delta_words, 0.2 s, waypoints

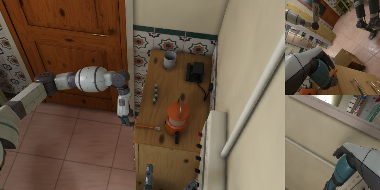R 100 971 354, 39 -17 91, 91 -9 -41, 119, tips 21 -14 152, 30 130 154, 6 130 155. L -47 1575 914, 39 92 -5, 15 -1 99, 32, tips 22 -32 153, 30 -84 155, 6 -84 154. Camera 1618, 1 83 56, 100 -1 0

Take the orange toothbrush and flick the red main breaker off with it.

R right 0 L right 2 down 4 near 5 tipleft 2 open 1t500500500m500499500
